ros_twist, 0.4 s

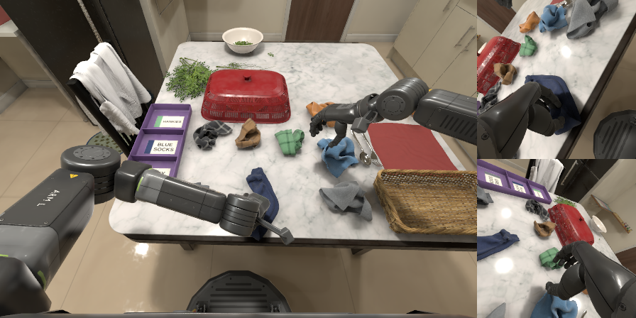R 502 -254 179, 0 1 -100, 77 64 1, 44, tips 15 18 124, 21 76 125, 4 77 125, -12 77 122, -27 79 109. L 301 -52 28, -13 7 -99, -87 48 15, 21, tips 15 -31 124, 21 -66 125, 4 -67 125, -12 -67 122, -28 -69 109. Base. Head 0 52. Camera 78 -2 643, 60 0 -80, 0 -100 0

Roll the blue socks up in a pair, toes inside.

right_twist: {linear: {x: 0.000, y: 0.000, z: 0.000}, angular: {x: 0.00, y: 0.00, z: 0.00}}
right_gripper: {position: 0.044}
right_thumb: {thumb_x: 0.000, thumb_y: 0.000, thumb_z: 0.000}
right_index: {index_x: 0.000, index_y: 0.000, index_z: 0.000}
right_middle: {middle_x: 0.000, middle_y: 0.000, middle_z: 0.000}
right_ring: {ring_x: 0.000, ring_y: 0.000, ring_z: 0.000}
right_little: {little_x: 0.000, little_y: 0.000, little_z: 0.000}
left_twist: {linear: {x: 0.006, y: -0.004, z: 0.009}, angular: {x: -0.33, y: -0.61, z: 0.00}}
left_gripper: {position: 0.026}
left_thumb: {thumb_x: 0.000, thumb_y: 0.000, thumb_z: 0.000}
left_index: {index_x: 0.000, index_y: 0.000, index_z: 0.000}
left_middle: {middle_x: 0.000, middle_y: 0.000, middle_z: 0.000}
left_ring: {ring_x: 0.000, ring_y: 0.000, ring_z: 0.000}
left_little: {little_x: 0.000, little_y: 0.000, little_z: 0.000}
cmd_vel: {linear: {x: 0.000, y: 0.000}, angular: {z: 0.000}}
head: {pan: 0.00, tilt: 0.00}
